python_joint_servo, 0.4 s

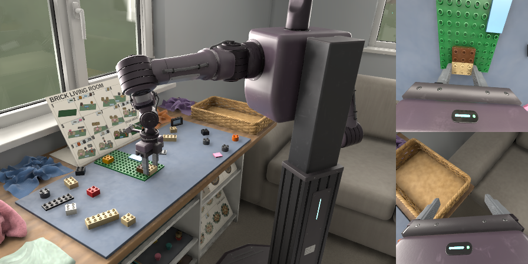R joints -22 4 10 135 -1 -72 11, 450 -316 156, 65 -18 -74, -26 -96 1, 110. L joints 90 98 -123 118 -60 -15 -40, 275 421 36, 0 0 -100, 56 -83 0, 47. Torso joints 729. Base. Camera -782 768 683, 81 -42 -41, -45 -89 3
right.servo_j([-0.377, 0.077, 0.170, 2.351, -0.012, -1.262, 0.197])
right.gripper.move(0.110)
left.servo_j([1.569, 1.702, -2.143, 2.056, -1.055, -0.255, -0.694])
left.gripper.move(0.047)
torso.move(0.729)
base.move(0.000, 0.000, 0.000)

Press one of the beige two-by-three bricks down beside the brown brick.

right.servo_j([-0.378, 0.073, 0.173, 2.355, -0.015, -1.263, 0.195])
left.servo_j([1.568, 1.708, -2.132, 2.066, -1.065, -0.258, -0.688])
left.gripper.move(0.062)
